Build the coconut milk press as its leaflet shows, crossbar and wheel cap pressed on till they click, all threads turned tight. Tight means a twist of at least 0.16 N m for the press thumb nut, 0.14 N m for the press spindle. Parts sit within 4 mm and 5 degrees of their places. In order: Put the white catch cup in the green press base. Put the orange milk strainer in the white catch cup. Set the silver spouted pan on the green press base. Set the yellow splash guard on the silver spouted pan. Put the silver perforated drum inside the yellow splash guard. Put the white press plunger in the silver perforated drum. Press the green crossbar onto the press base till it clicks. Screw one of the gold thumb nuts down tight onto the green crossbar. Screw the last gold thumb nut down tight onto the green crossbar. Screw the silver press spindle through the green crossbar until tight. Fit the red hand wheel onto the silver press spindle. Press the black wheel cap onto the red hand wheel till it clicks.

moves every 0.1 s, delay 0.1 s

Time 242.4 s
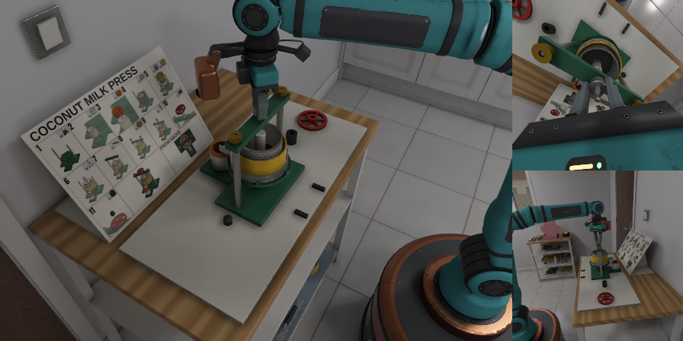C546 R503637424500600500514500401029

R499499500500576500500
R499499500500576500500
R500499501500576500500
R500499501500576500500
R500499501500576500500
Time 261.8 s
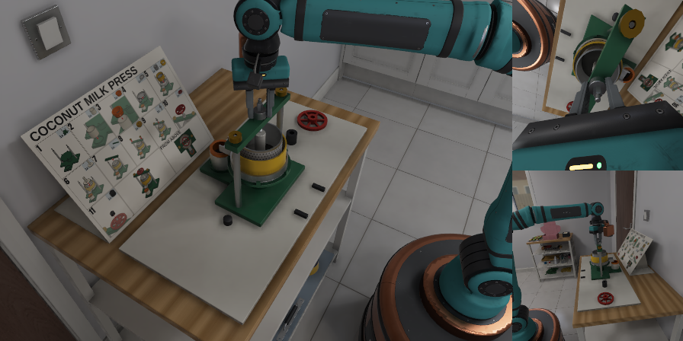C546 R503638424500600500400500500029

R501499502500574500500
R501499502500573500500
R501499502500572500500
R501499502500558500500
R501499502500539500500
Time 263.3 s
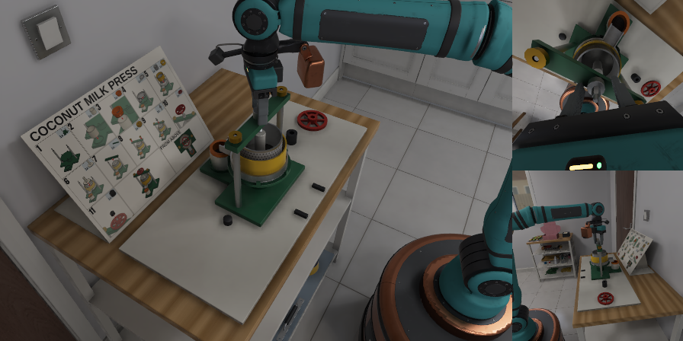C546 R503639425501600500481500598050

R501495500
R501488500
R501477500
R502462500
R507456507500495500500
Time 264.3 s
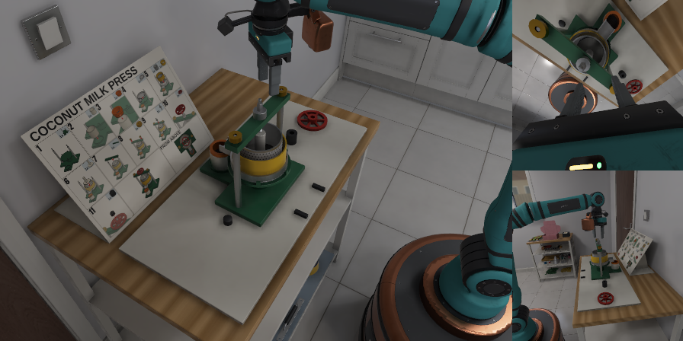C546 R509625434501600500459500591050

R536532554501457500500
R535536553501458500500
R534537552501458500500
R534539551501458500500
R533541550501458500500
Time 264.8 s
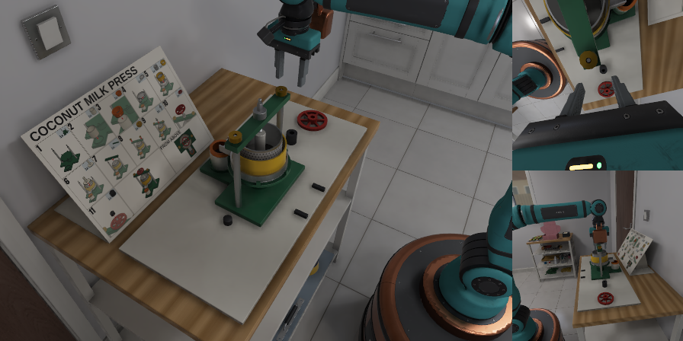C546 R523637456500600500415500553050

R532544549501458500500
R530547545501458500500
R527551541501457500500
R524556537501457500500
R522560533500457501500
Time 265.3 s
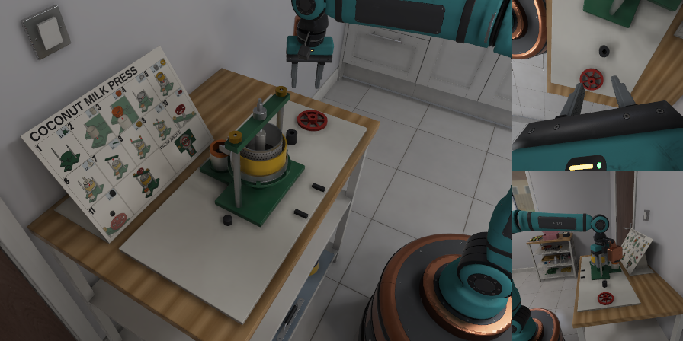C546 R535655475500600500400500498050

R519561529500459501500
R517560525500461500500
R515554521501465500500
R512543516501472500500
R509529511501480500500
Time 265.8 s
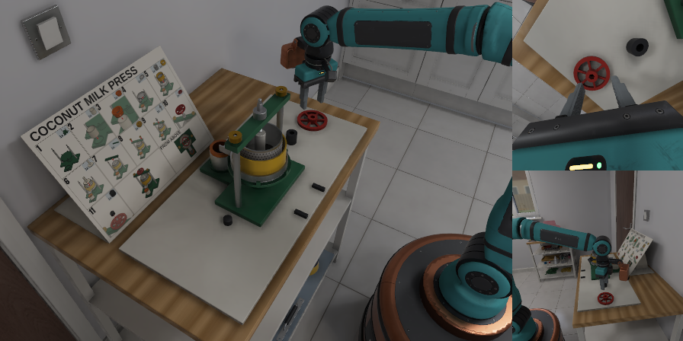C546 R542679486500600499416499445050

R505515505
hold
hold
R501499500
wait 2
R500504499
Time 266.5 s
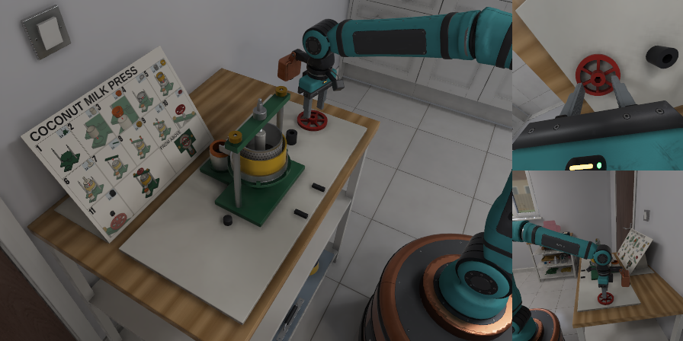C546 R544687489500600500427500431050

R500510499
R500516499
R500518500
R501514499
R501508499
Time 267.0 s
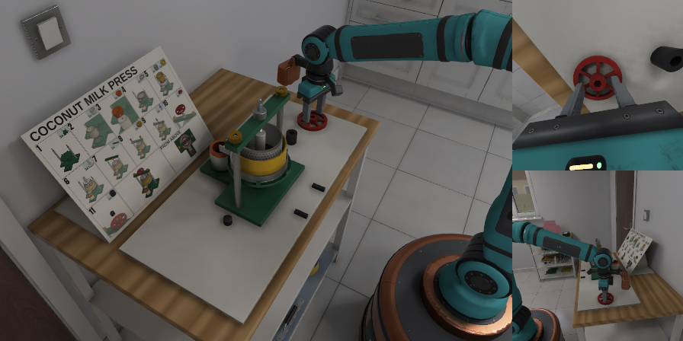C546 R544692489500600500427500431050

hold
hold
R501499500500500500460
R501499500500500500460
R501499500500500500460
R500499499500500500471
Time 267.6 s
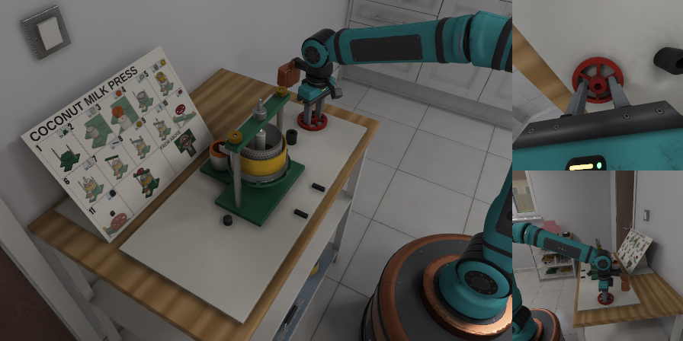C546 R544693489500600500427500431029

hold
hold
hold
R501498500
hold
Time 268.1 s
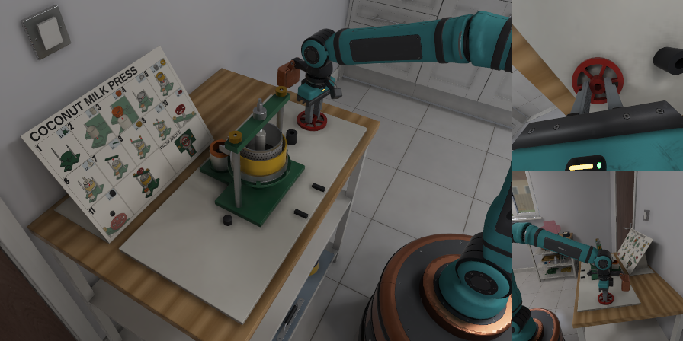C546 R544693489500600500427500431025

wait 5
R500499499
hold
hold
R500490499
R500481498500499501500
R499464496500496501500
R497450493500493500500
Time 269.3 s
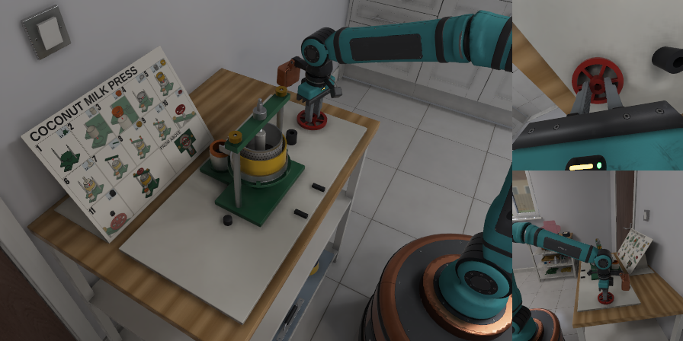C546 R544691489500600500427500431025

R495438490500489500500
R493432488500487500500
R492429486500485500500
R492428485500485500500
R492428485500484500500
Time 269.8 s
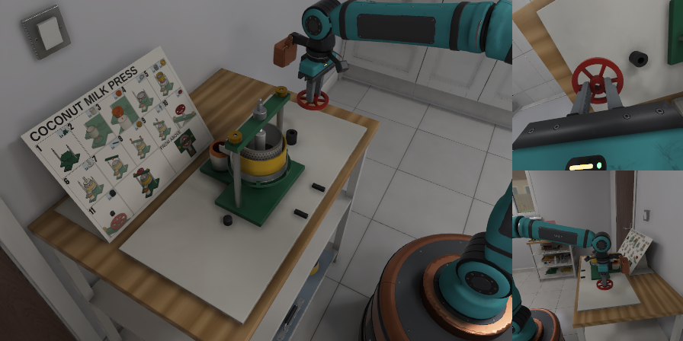C546 R542669486499600500438500422025

R492428485500484500500
R492427485500484500500
R492428485500484500500
R489431480499484500500
R485436473499483500500
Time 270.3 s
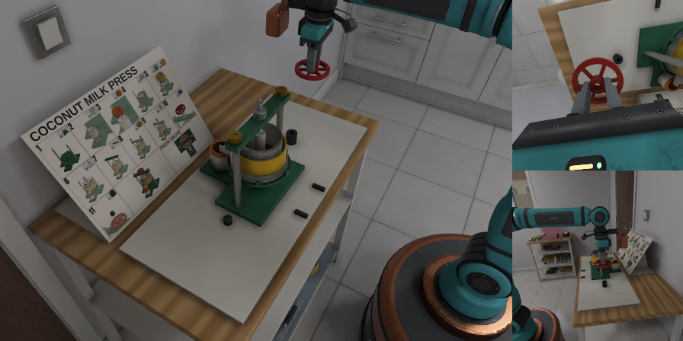C546 R538641480499600500456500410025

R478446462500482500500
R472458453500481500500
R467474445500482500500
R464486441499483500500
R463495439499484500500
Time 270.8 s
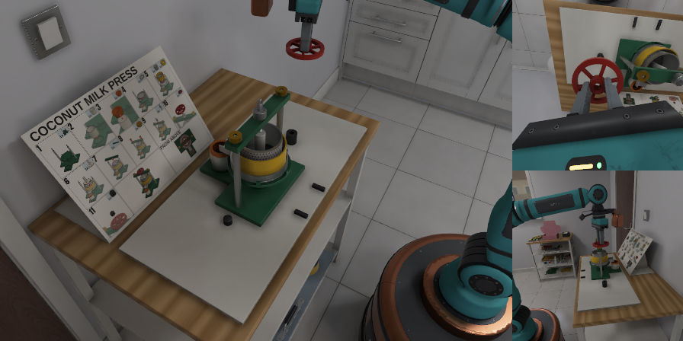C546 R529620466500600500480500402025

R462499438499484500500
R462501437500484501500
R463503438500484501500
R464505440499485501500
R467506445499486500500
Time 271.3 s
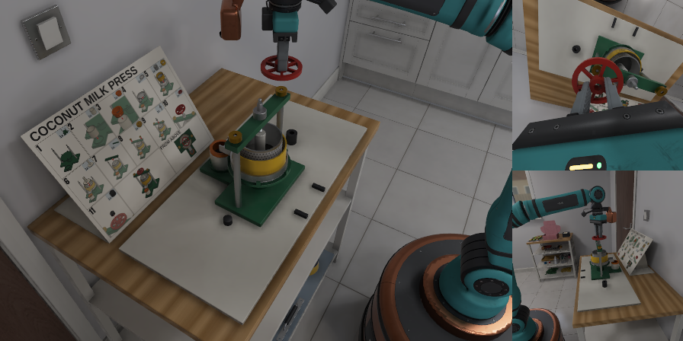C546 R514620442500600500502500400025

R473506455499489500500
R481505467499492500500
R489503480499495501500
hold
hold
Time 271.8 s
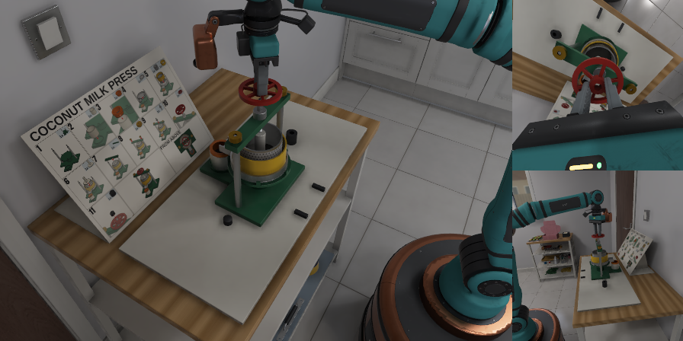C546 R503622424500600500517500401025

R501499500500500500500
hold
hold
R502499501500497500500
R503500501500493500500
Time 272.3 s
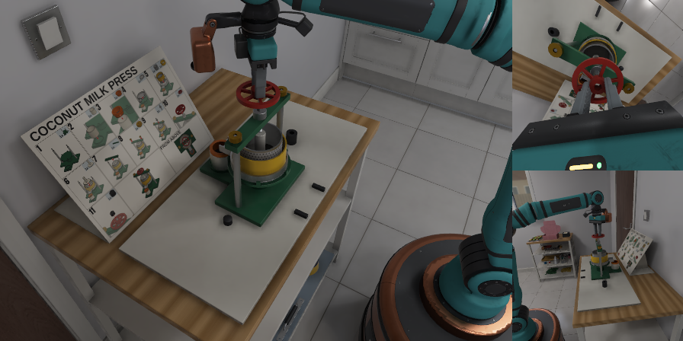C546 R502622424500600499518499402025

R503501501501489500500
R503501501501487500500
R503501501501486500500
R503501501500486500500
R503503501500487500500
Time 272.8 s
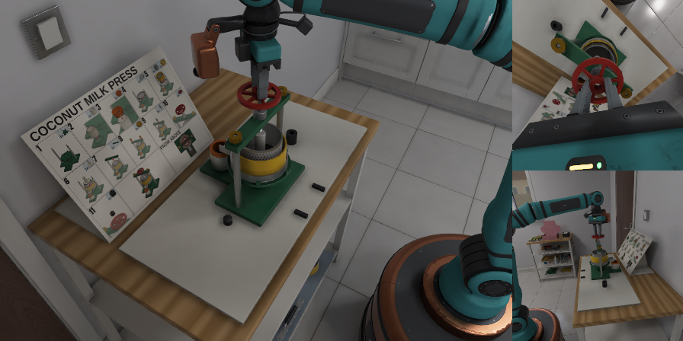C546 R503623424500600500533500406025

R503506501500489500500
R502512501500493500500
R502518501
R501521500
R502519500
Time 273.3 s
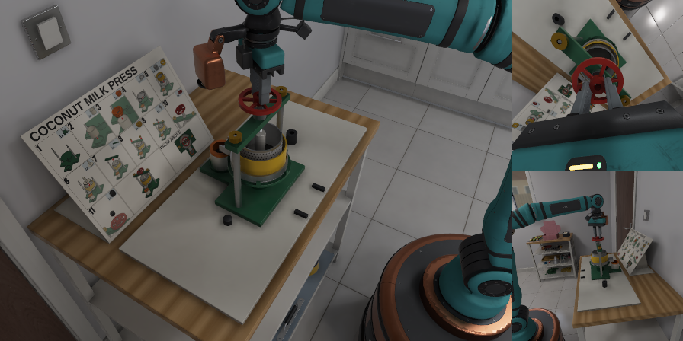C546 R503628424500600500544500410025

R502512500
R502505500
hold
hold
R501500500500499500525
hold
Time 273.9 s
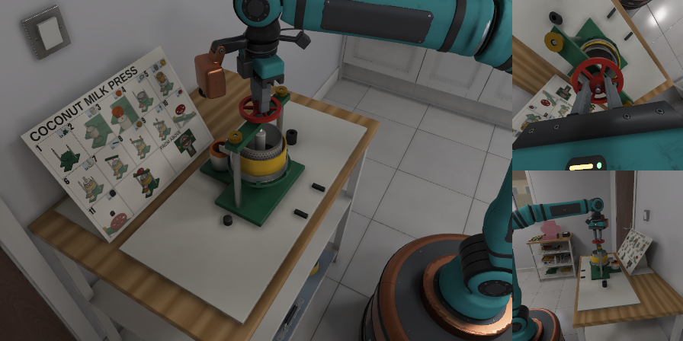C546 R503632424500600500544500410025

hold
hold
R502495500
R502488500
R498480495
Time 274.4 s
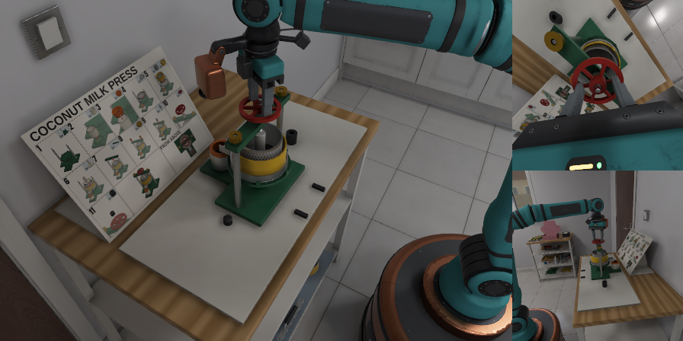C546 R503632424500600500545500410050

R491474486501500498500
R481477473502499496500
R471485459504499494500
R465492450504498493500
R461497445504498492500
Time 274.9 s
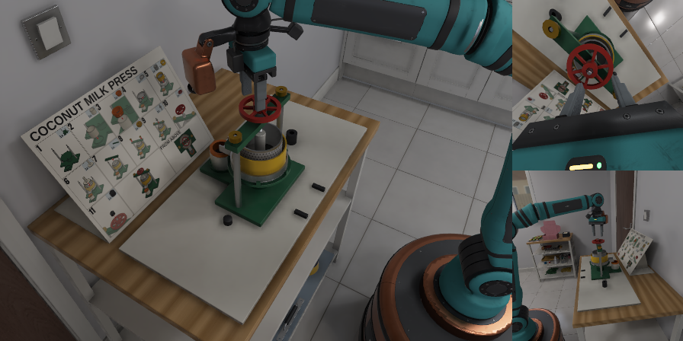C546 R498625418504600502545500411050

R461502445504498491500
R462510446505498490500
R467523452506497490483
R474538461506497489500
R483552473506497489500
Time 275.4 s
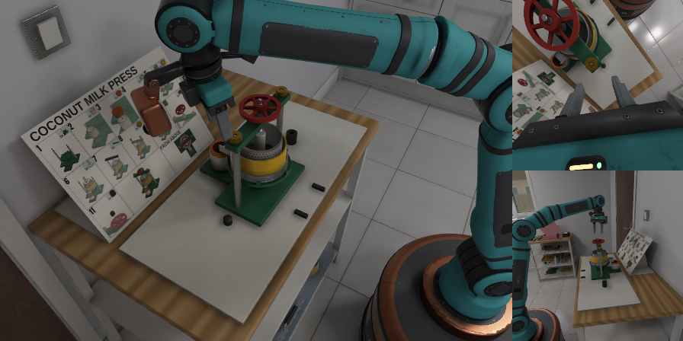C546 R482627397516598509548500412047

R492562486506497490500
R499567494505497491500
R503568500505497492500
R503569501504498494500
R503570501503498495500
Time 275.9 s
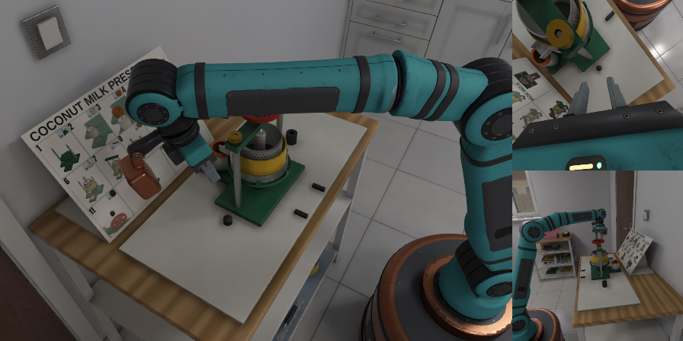C546 R478651390529594518551500414033

R502568501
R502564501
R502555501
R502543500500500500500
R501528500
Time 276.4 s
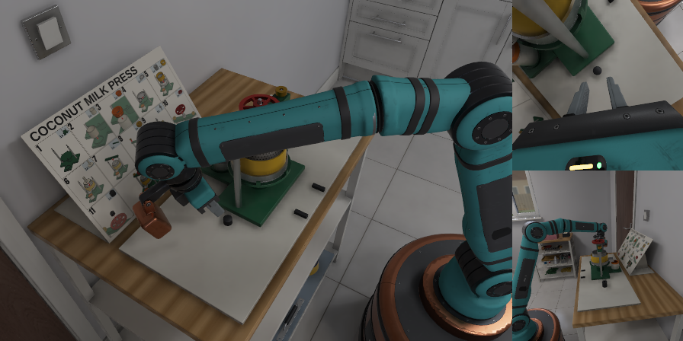C546 R478678390533592521553500415033

R501515500
hold
hold
hold
hold
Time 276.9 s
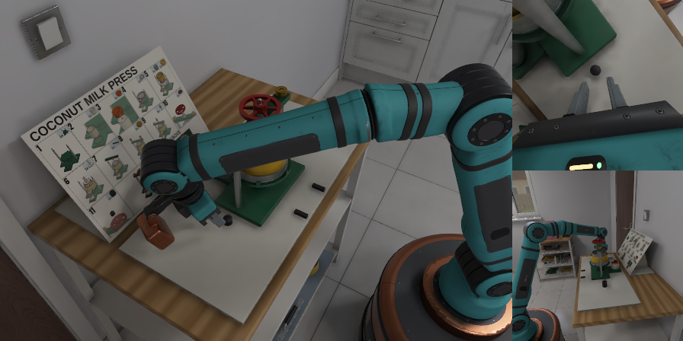C546 R478686390533592521553500415033

hold
R504503503
R508508505
R513514508
R515517510499500500500
R515517510
R513514508
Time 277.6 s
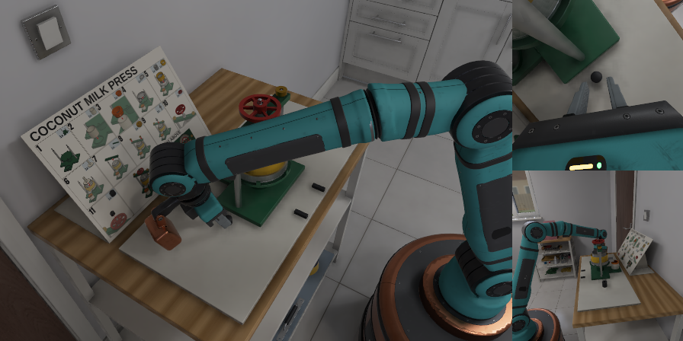C546 R482690393533592521553500415033

R510509505
hold
hold
hold
R501498501500500500467
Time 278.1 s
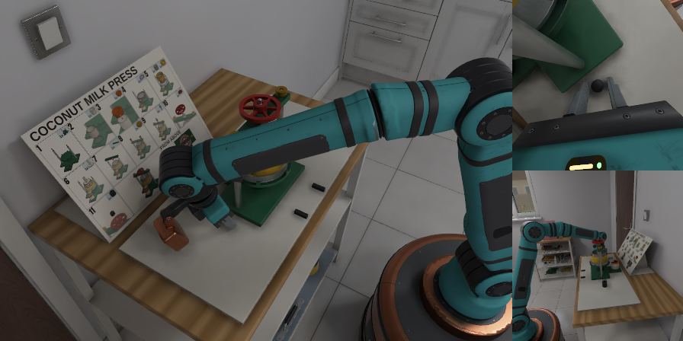C546 R485694394533592520553499415033

hold
hold
R501499500
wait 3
R497492497
R492484494
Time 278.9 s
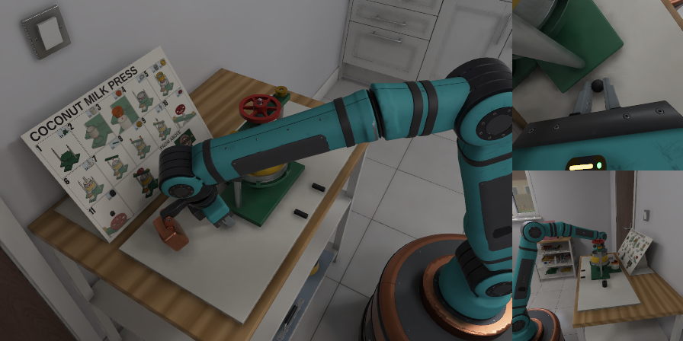C546 R484694394533592520553499415020

R485469489
R481456487500499500500
R484441489500496501500
R490432493500493501500
R496426497500489501500
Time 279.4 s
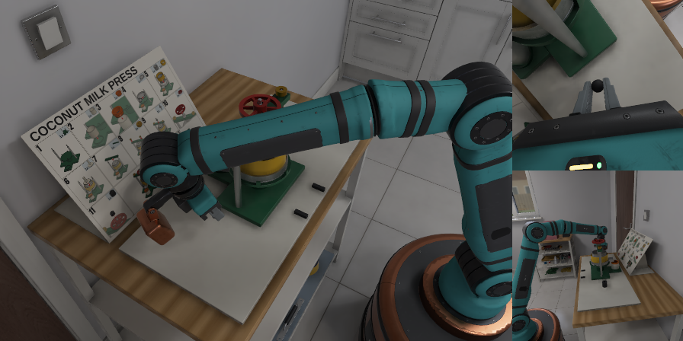C546 R478680391533592521555499416020

R499424500500486500500
R500424501500483500500
R500424502500482500500
R501424503500481500500
R503424505500481500500
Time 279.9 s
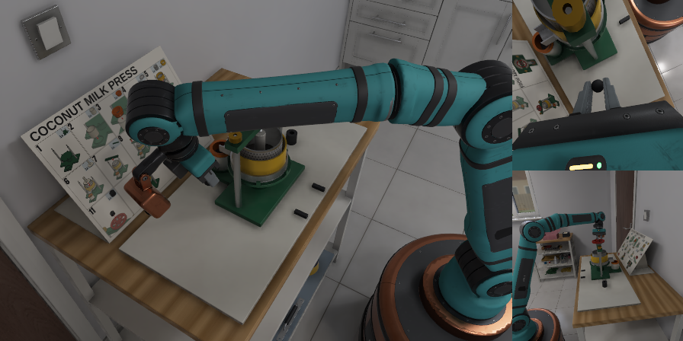C546 R477650390527593526571500429020

R509428512501482500500
R517433522501484500500
R528447535501487499500
R537461546501491499500
R543478554
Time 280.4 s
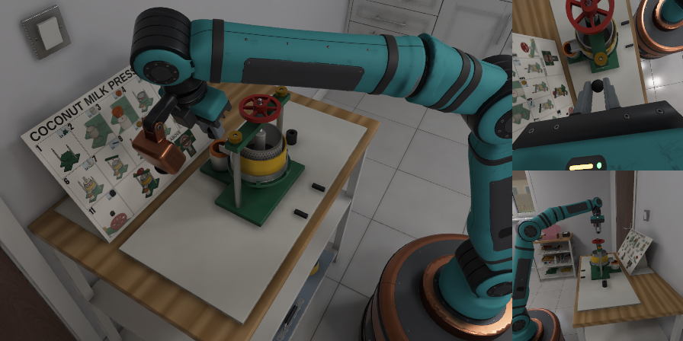C546 R482624398521592532585500447020

R545489557501497500500
R545496556
R542499553
R534503541500500500500
R524507529
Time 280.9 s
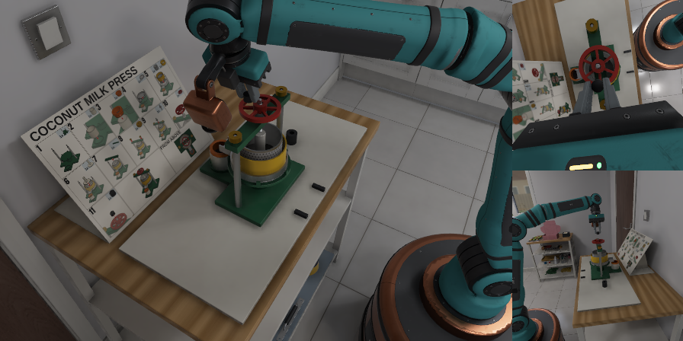C546 R499621419520592534587500450020

R514507515
R507504507
hold
hold
hold
